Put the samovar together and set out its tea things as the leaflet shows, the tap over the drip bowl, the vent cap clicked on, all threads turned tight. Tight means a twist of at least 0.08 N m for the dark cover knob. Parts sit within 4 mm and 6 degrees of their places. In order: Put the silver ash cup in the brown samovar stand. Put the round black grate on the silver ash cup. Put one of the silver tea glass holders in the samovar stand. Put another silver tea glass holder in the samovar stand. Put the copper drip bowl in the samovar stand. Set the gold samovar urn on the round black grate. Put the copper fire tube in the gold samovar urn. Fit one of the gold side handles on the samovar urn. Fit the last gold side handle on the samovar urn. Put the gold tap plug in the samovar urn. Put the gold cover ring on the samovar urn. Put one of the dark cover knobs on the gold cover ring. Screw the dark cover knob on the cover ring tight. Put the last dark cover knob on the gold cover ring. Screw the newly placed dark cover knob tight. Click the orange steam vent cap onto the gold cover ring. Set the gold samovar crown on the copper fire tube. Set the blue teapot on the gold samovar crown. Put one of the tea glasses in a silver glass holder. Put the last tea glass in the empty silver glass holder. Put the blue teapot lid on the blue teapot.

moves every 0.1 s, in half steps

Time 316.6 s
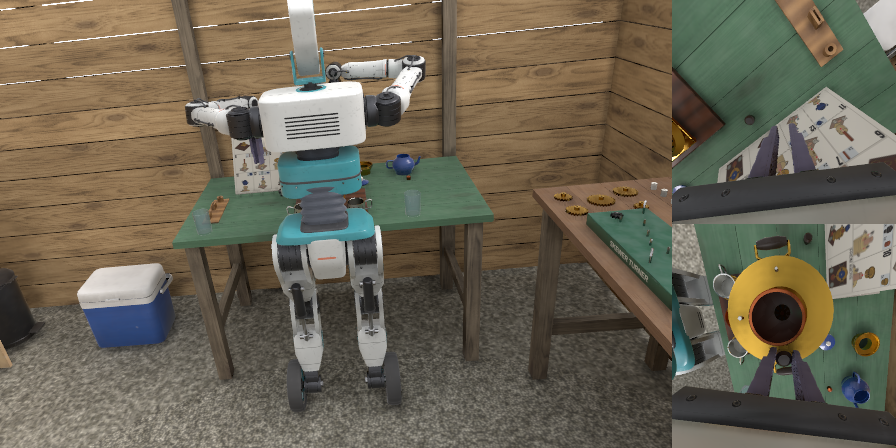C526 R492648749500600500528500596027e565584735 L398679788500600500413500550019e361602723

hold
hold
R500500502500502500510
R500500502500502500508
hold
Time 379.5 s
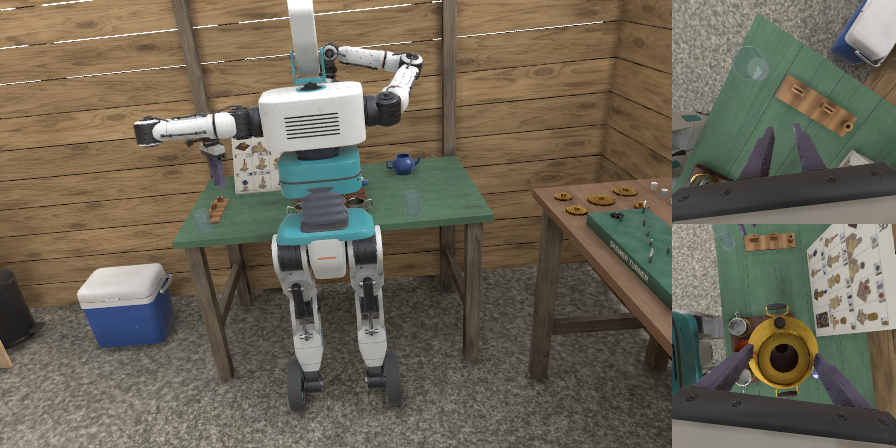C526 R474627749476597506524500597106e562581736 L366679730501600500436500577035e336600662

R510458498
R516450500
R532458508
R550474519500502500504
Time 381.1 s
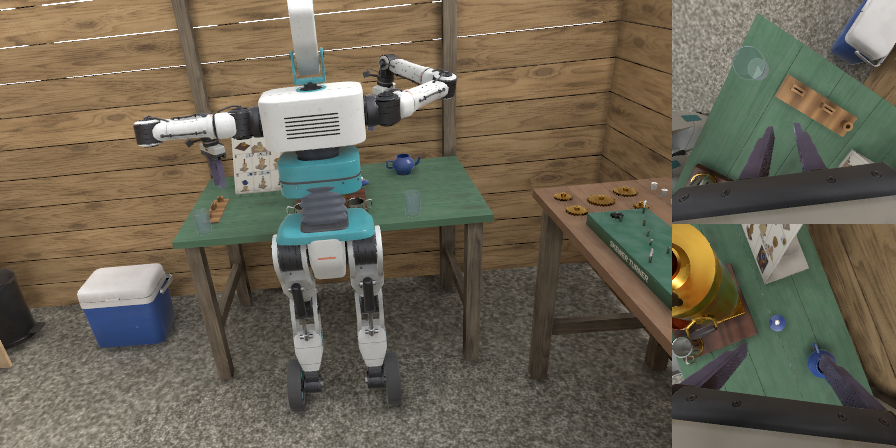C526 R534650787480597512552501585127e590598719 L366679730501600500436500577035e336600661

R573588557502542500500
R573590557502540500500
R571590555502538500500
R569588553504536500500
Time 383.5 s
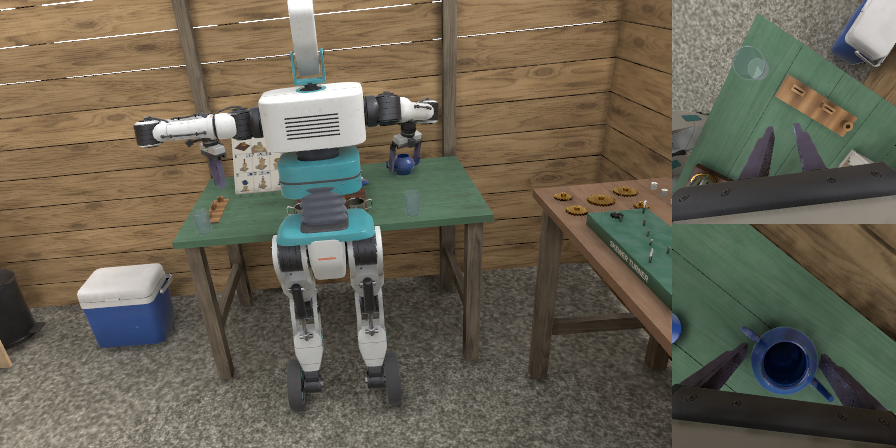C526 R559710814487597522586500551127e576623728 L366679730501600500436500577035e336601661

hold
R500498500500500500461
hold
R500500500
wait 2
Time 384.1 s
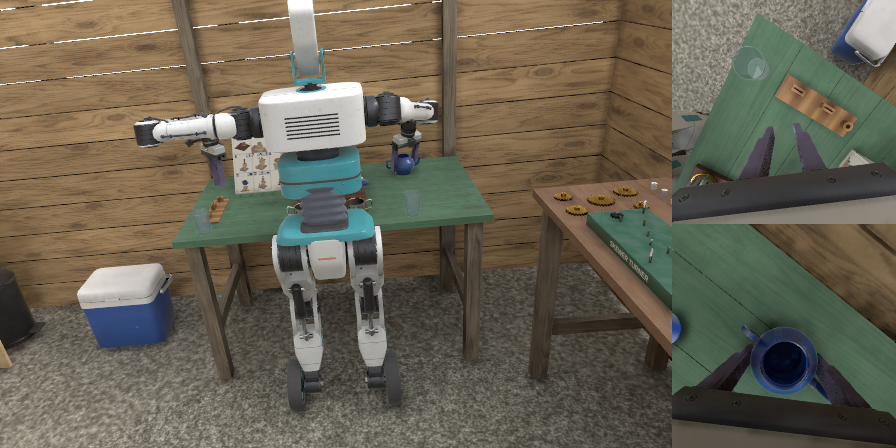C526 R559709814487597522586500551102e576623728 L366679730501600500436500577035e336601661

hold
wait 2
R500488500
R500476498
R496460496
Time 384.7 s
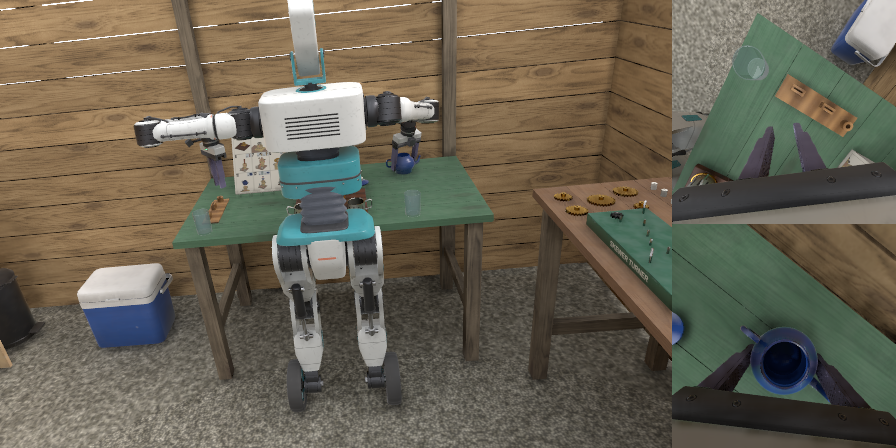C526 R559707814487597522586500551101e577622727 L366679730501600500436500577035e336601661

R486448488
R472434474
R460426460
R454418454
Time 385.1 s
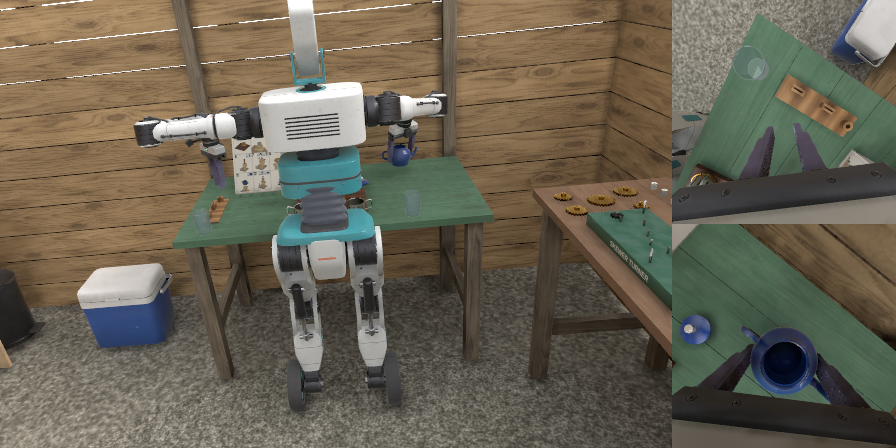C526 R554694809487597523586499551101e584616723 L366679730501600500436500577035e336601661

R447414451
R443412451e526458480
R443412451e516456490
R443412453e512464490
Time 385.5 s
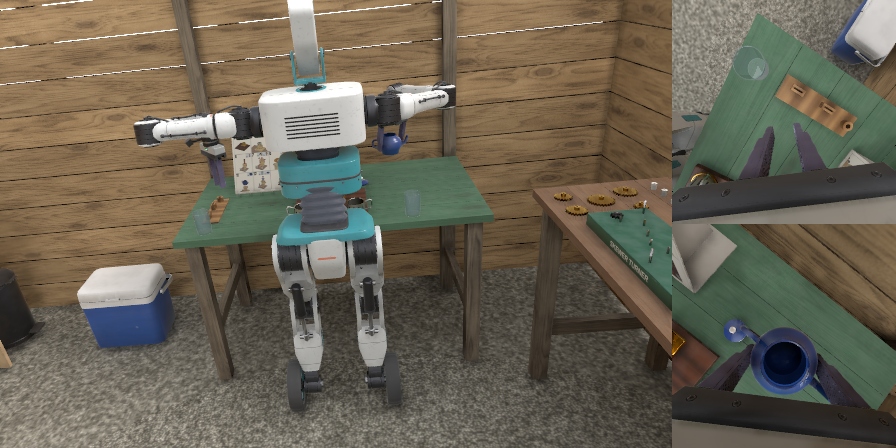C526 R542676798487597523586499551101e590607719 L366679730501600500436500577035e336600662

R441412453e504472498
R442410455e500466504
R442412457
R440410457
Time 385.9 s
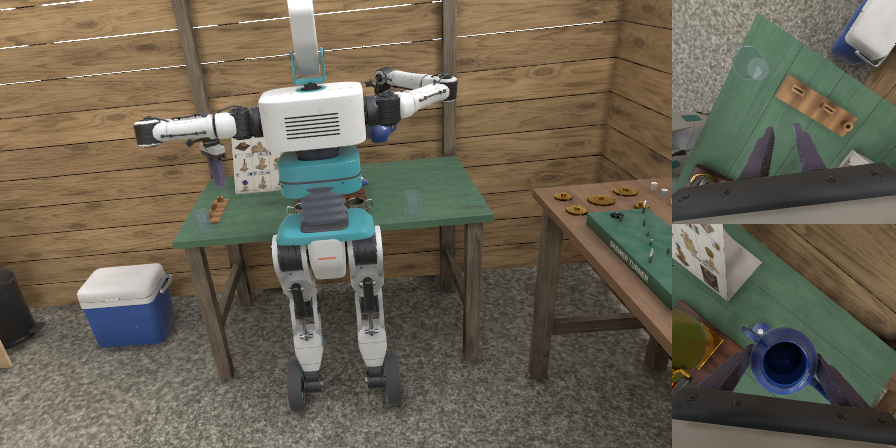C526 R530657788487597523586499551101e591600719 L366679730501600500436500577035e336600662

R440410457
R440410459
R438412461
R436414461
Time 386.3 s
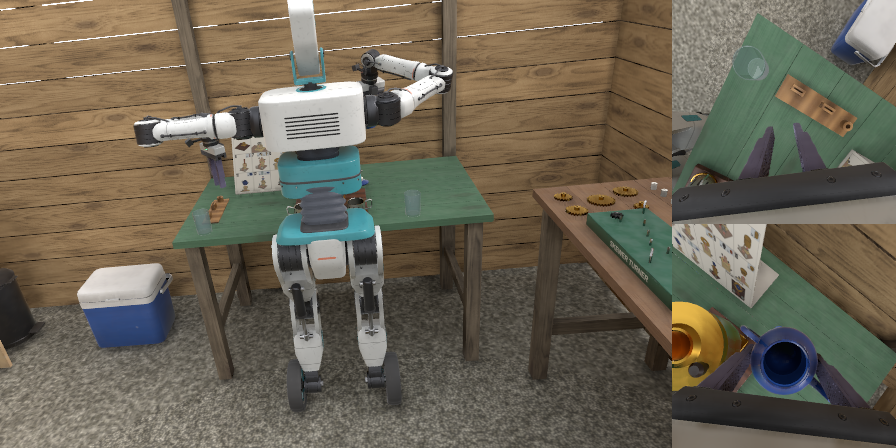C526 R517638779487597522586500551101e586592723 L366679730500600500436500577035e336600662

R434414461
R432418461
R430422459
R426426457e446446521
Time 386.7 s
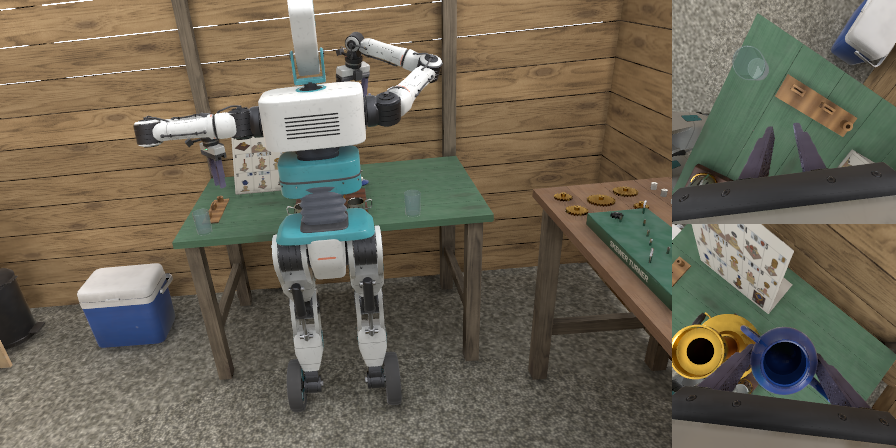C526 R503620770487597522586500551101e576582728 L366679730500600500436500577035e336600662

R420434455e440444519
R413452449500502500500
R411472445
R423496445
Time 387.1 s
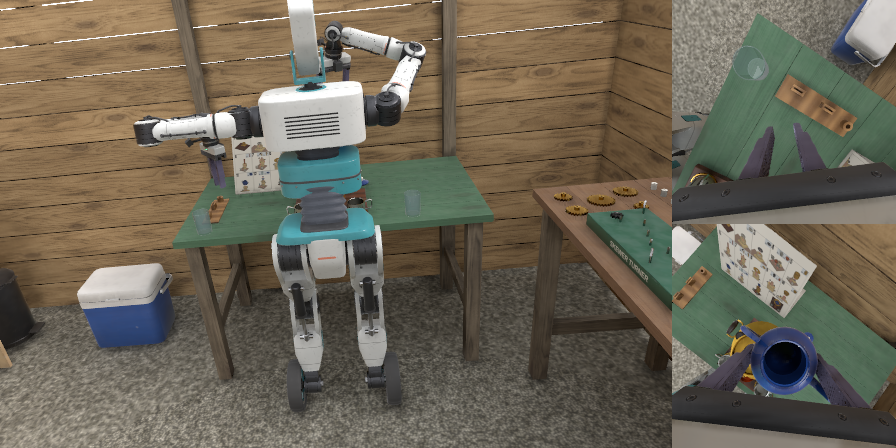C526 R484610759488597522587499550101e562571732 L366679730500600500436500577035e336600662

R437514449
R460520462
R478516478
R492508490
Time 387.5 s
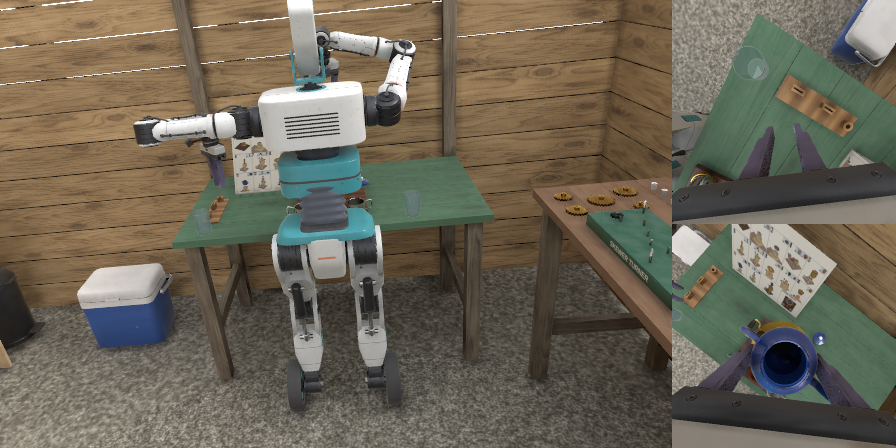C526 R475613750488597522587500550101e555570734 L366679730501600500436500577035e336600662

hold
hold
hold
R500500500
R498506500500498500500
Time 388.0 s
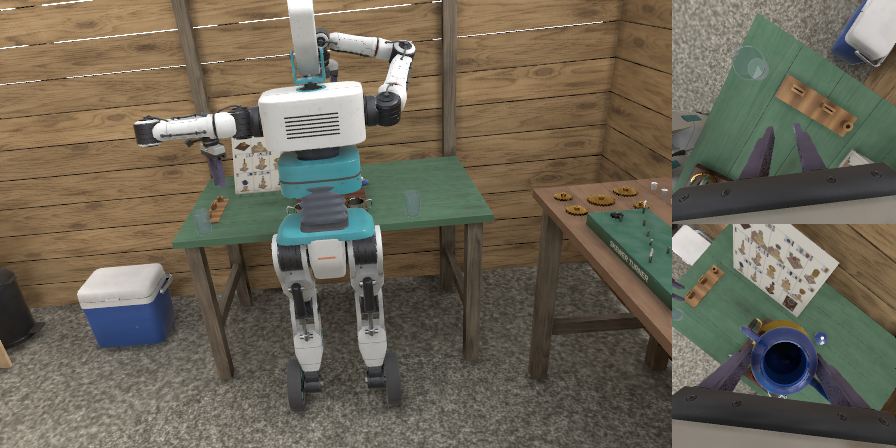C526 R474614750487597522586500550101e555570734 L366679730501600500436500577035e336600662

R498508500
R500508500
R502508500
R502510500
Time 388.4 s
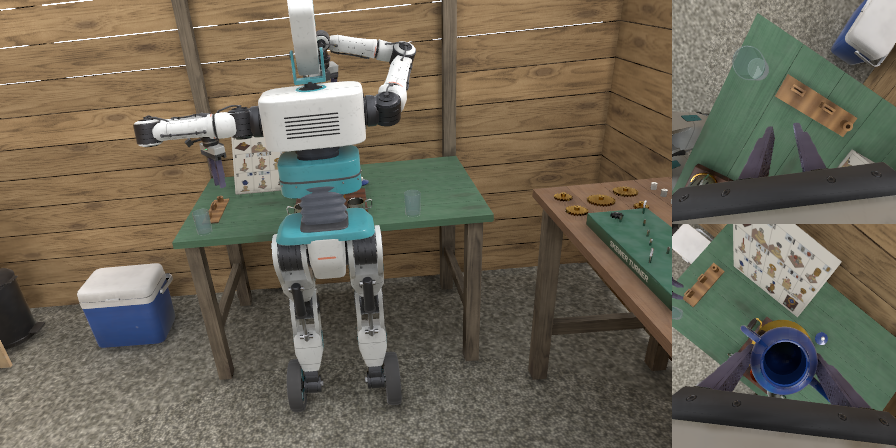C526 R474616750487597522586500551101e555571735 L366679730501600500436500577035e336600662

R500510500
R500510500
R500510500
R500508500
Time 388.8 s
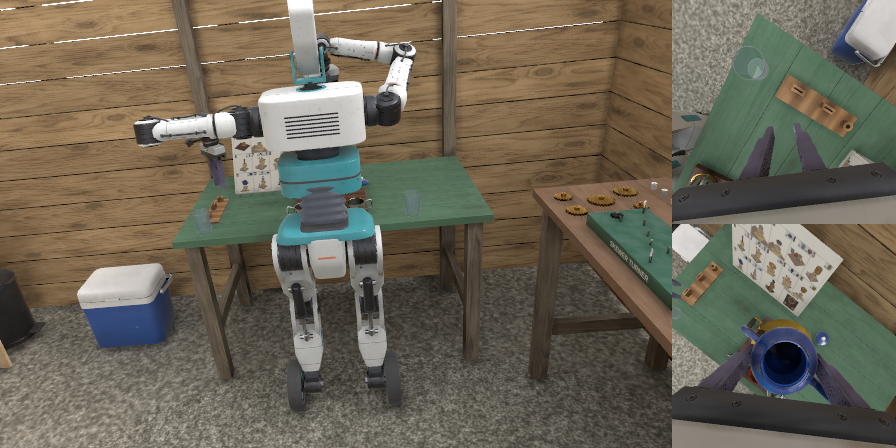C526 R474618750487597522586500551101e556572735 L366679730501600500436500577035e336600662

R500506498
hold
hold
R500502500
hold
R500498500500500500500
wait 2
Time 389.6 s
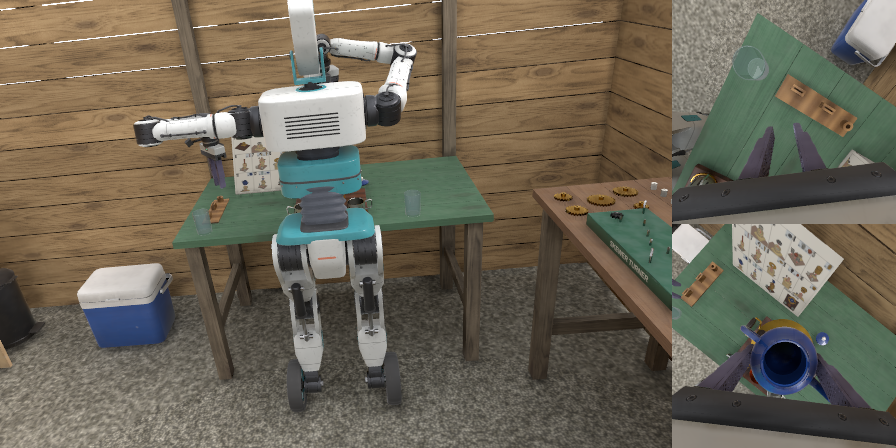C526 R474619750487597522586500551101e556573735 L366679730501600500436500577035e336600662

hold
R500500500500500500517
hold
hold
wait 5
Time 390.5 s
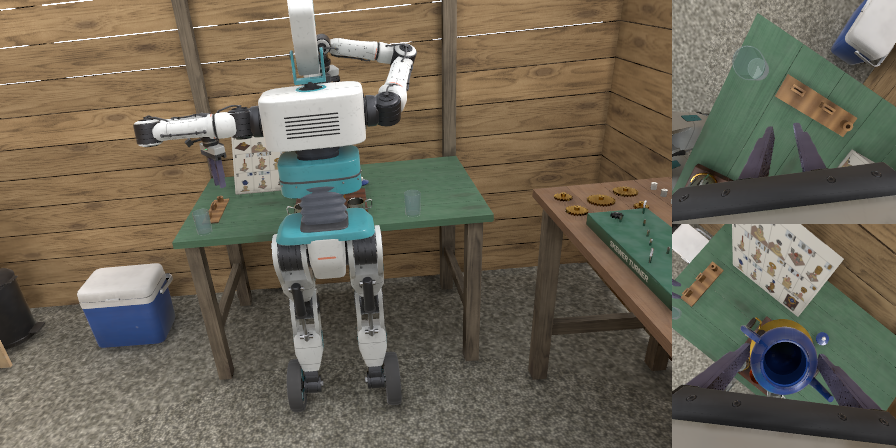C526 R474619750487597522586500551118e556573735 L366679730501600500436500577035e336600662

R502490496
R504476494
R506450490
R510430484
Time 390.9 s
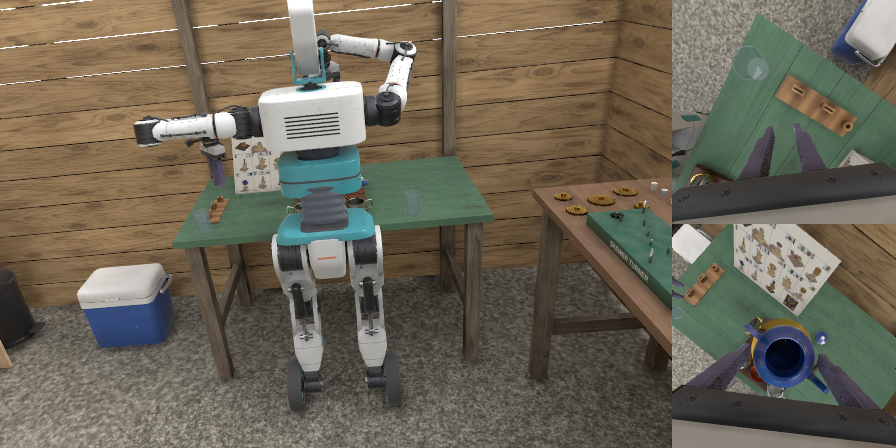C526 R475613748487597522586500551118e556570734 L366679730501600500436500577035e336600662

R510428484e498458480
R512440484498496498500e506452472
R530462478498490498500e526472474
R554484469498484498491e550502479
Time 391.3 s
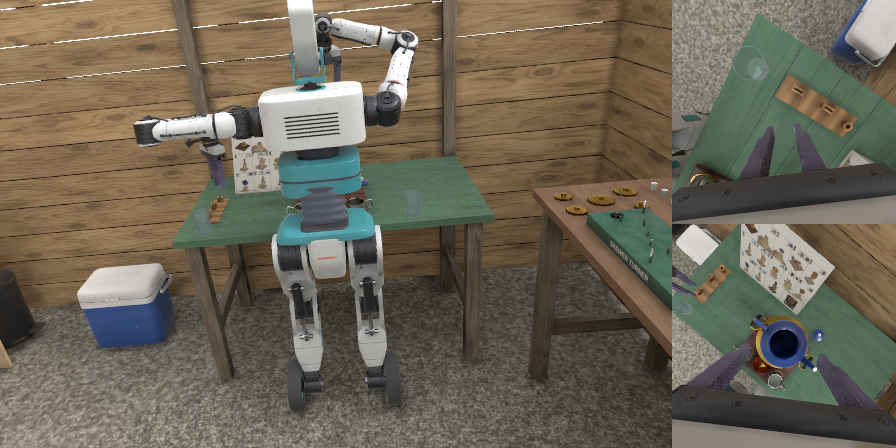C526 R479600744487597521584500554118e558562729 L366679730501600500436500577035e336600662

R578512461494474498500e576530481
R592536455492466498480
R596558455492456500500 L500500500
R594572457492450500469
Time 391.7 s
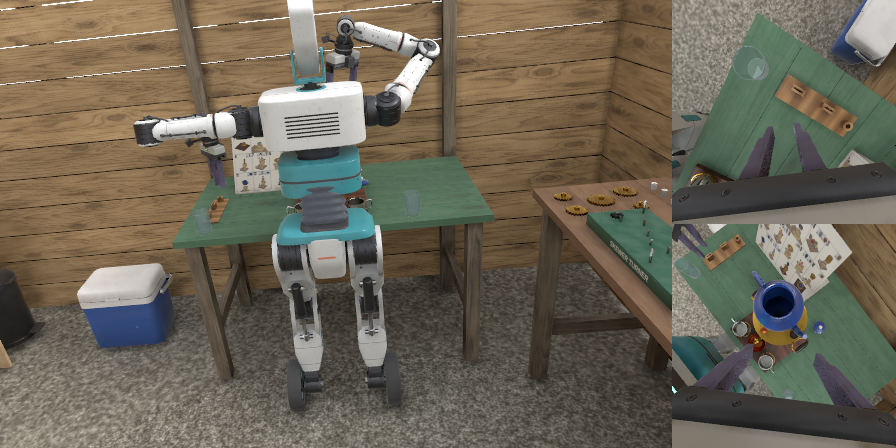C526 R497607735483598513568502573098e578572724 L366679730501600501436500577035e336600662

R588582459492446500500
R582588461492442502500
R580590461492438504500
R578592461492438506500
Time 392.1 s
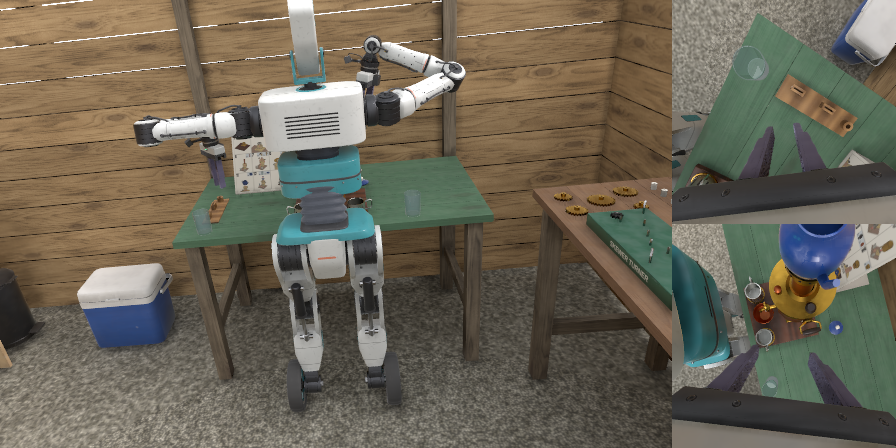C526 R514623728478598502537507593087e597592710 L366679730501600500436500577035e336600661

R576592463494438510500
R574592465494436512500
R574594465496438514500
R574594465498440516500
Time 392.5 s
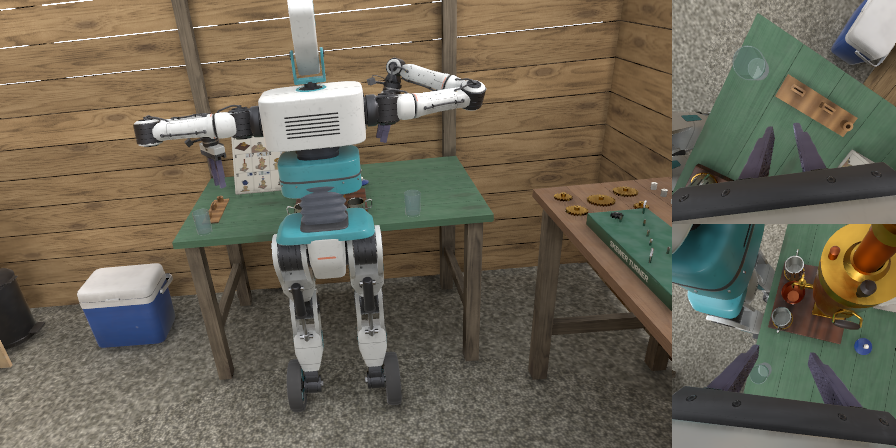C526 R532646719472594483484513598087e609602686 L366679730501600500436500577035e336600661

R574592465500442518500
R574592467500446520500
R576592467502452520500
R574590467502456518500
